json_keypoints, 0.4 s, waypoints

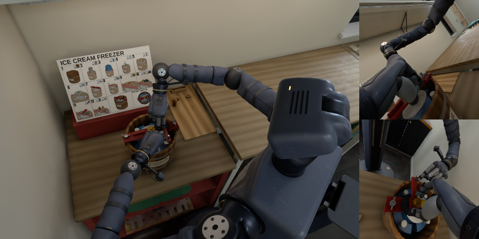R 529 -68 250, 0 0 -100, -60 80 0, 36, tips 15 22 124, 23 72 125, 7 72 125, -10 40 66, -22 39 60. L 461 -8 238, 15 -66 -74, -16 72 -68, 0, tips 21 -44 80, 17 -51 125, 6 -44 74, -10 -40 67, -22 -39 60. Base. Camera 101 396 1063, 36 -51 -78, -76 -64 6
{"right": {"points": [529.6, -68.2, 370.1, 546.0, -90.0, 249.9, 512.7, -45.5, 250.2], "thumb": [15.1, 21.5, 124.4], "index": [23.2, 71.7, 125.0], "middle": [6.7, 72.4, 125.0], "ring": [-10.0, 40.0, 66.3], "little": [-21.6, 38.8, 59.6]}, "left": {"points": [443.7, 71.3, 326.6, 459.5, -0.8, 231.4, 462.8, -15.1, 245.0], "thumb": [21.2, -43.9, 80.3], "index": [16.7, -50.8, 125.3], "middle": [6.0, -43.8, 74.3], "ring": [-9.5, -40.2, 66.5], "little": [-21.8, -38.8, 59.9]}, "base": [0.0, 0.0, 0.000]}

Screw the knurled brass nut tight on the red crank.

{"right": {"points": [530.6, -68.8, 370.4, 546.9, -87.9, 250.3, 514.1, -49.4, 250.4], "thumb": [15.1, 25.5, 124.4], "index": [24.2, 69.2, 125.0], "middle": [6.7, 68.9, 125.0], "ring": [-10.1, 39.9, 66.0], "little": [-21.2, 39.2, 59.2]}, "left": {"points": [444.1, 70.0, 321.8, 459.6, -1.3, 226.0, 462.9, -15.8, 239.4], "thumb": [21.7, -44.6, 80.7], "index": [16.6, -50.7, 124.4], "middle": [6.3, -43.4, 74.8], "ring": [-9.5, -40.2, 66.4], "little": [-22.4, -38.8, 60.5]}}
